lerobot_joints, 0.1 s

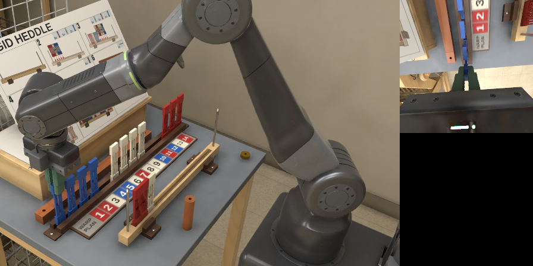R joints -33 44 75 0 60 -56, 560 251 127, 0 0 -100, -100 1 0, 7. Torso joints 503. Base. Camera -11 744 801, 36 -73 -58, -86 -50 9
{"j1.pos": -33.3, "j2.pos": 44.5, "j3.pos": 75.4, "j4.pos": 0.1, "j5.pos": 60.0, "j6.pos": -56.1, "grip.pos": 6, "t1.pos": 502.6, "forward.pos": 0.0, "left.pos": 0.0, "turn_left.pos": 0.0}

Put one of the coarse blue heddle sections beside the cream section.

{"j1.pos": -33.8, "j2.pos": 41.7, "j3.pos": 75.8, "j4.pos": 0.1, "j5.pos": 62.3, "j6.pos": -55.6, "grip.pos": 0, "t1.pos": 502.6, "forward.pos": -0.1, "left.pos": -0.2, "turn_left.pos": 0.0}
